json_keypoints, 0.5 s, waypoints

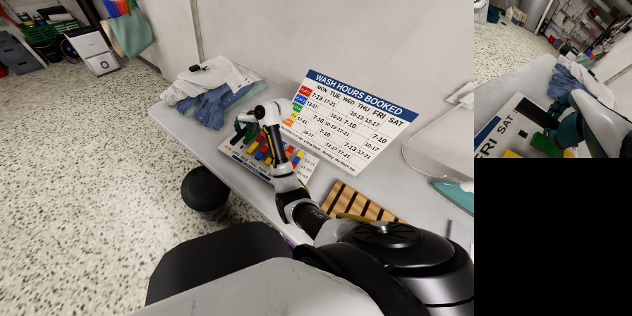R 566 -207 828, 9 10 -99, 81 58 13, 19, tips 15 28 124, 24 62 125, 6 62 125, -10 43 56, -22 42 51. Base. Head -17 52. Camera 107 -26 1363, 52 -18 -84, -30 -95 3
{"arm": {"points": [555.2, -218.4, 946.7, 550.2, -218.2, 825.2, 581.7, -195.7, 830.2], "thumb": [15.1, 27.9, 124.1], "index": [23.7, 62.1, 125.2], "middle": [6.2, 61.8, 125.3], "ring": [-9.8, 43.0, 55.8], "little": [-22.0, 41.9, 50.6]}, "base": [0.0, 0.0, 0.000], "head": [-0.302, 0.901]}

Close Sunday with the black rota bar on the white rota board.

{"arm": {"points": [592.1, -229.7, 933.5, 593.7, -225.5, 812.9, 613.3, -211.2, 816.2], "thumb": [16.9, 44.1, 119.1], "index": [22.6, 54.5, 122.9], "middle": [6.1, 53.2, 122.2], "ring": [-9.9, 43.3, 55.7], "little": [-21.3, 41.1, 51.3]}, "base": [0.0, 0.0, 0.001], "head": [-0.300, 0.899]}
